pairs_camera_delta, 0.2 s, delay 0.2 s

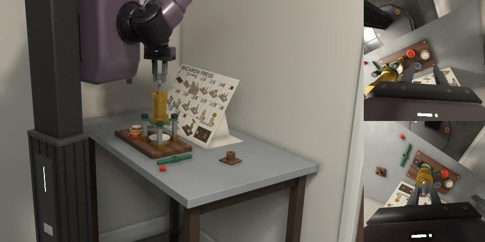R -83 -159 1741, -2 96 29, -92 -13 37, 25. L -215 -171 1901, -2 96 28, -7 -28 96, 47. Base. Camera 630, 2 -96 -29

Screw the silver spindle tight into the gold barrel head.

R: position x=+1 y=-1 z=+0 rotation rx=-0.9 ry=+46.1 rz=+13.8 grip=-25 | L: position x=+0 y=+0 z=+0 rotation rx=+0.0 ry=+0.0 rz=+0.1 | base forward=+0 left=+0 turn_left=+0.0
